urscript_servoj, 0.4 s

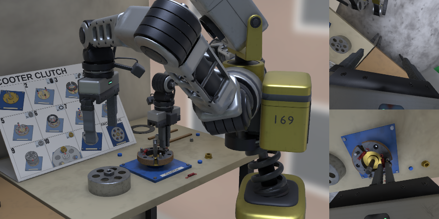R joints 97 70 -112 131 -98 77 91, 318 -255 80, 0 0 -100, -48 -88 0, 8. L joints -14 129 34 124 -50 81 -133, 319 248 296, 0 0 -100, 0 100 0, 110. Torso joints 435. Base. Camera -76 1138 618, 26 -92 -28, -96 -27 -1
servoj([1.6981, 1.2136, -1.9561, 2.2948, -1.7099, 1.3405, 1.5839]) # right
rq_move(237) # right
servoj([-0.2362, 2.2489, 0.5917, 2.1588, -0.8747, 1.4214, -2.3218]) # left
rq_move(0) # left
set_torso([0.435])
set_base([0.000, 0.000, 0.0000])

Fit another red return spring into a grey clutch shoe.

servoj([1.6907, 1.2128, -1.9586, 2.2924, -1.7178, 1.3347, 1.5837]) # right
rq_move(255) # right
servoj([-0.2361, 2.2492, 0.5923, 2.1577, -0.8736, 1.4223, -2.3224]) # left
set_base([0.000, 0.000, 0.0001])
